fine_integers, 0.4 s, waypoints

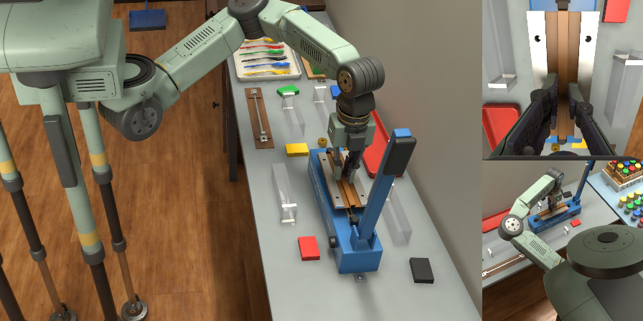R 684 -164 118, 0 0 -100, -100 0 0, 11. Base. Camera 354 -1019 921, 9 75 -66, 99 -11 1
68371,-16392,11828,-22184,22237,-2,1139,0,0,0

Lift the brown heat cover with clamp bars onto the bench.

67658,-16824,13867,-22078,22341,7,23,4,10,1
